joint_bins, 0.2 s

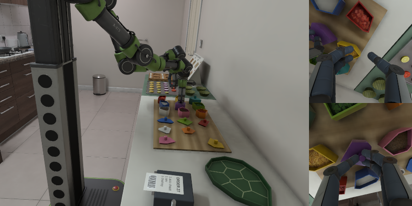R joints -41 43 40 26 -59 127, 556 235 911, 1 -11 -99, -8 -99 11, 4, tips 0 -11 144, 12 11 146, -12 9 146. L joints 15 13 97 -36 -111 -95, 507 382 964, 5 -9 -99, -38 92 -10, 32, tips 0 25 146, 12 -24 147, -12 -24 147. Torso joints 726. Base. Camera 364 -1033 1353, 2 94 -35, 100 0 6

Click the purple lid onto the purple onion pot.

128 130 122 129 131 126 0 128 128 128 128 128 128 128 128 128 128 129 127 128 128 128 65 128 128 128 128 128 128 128 128 128 128 128 128 128
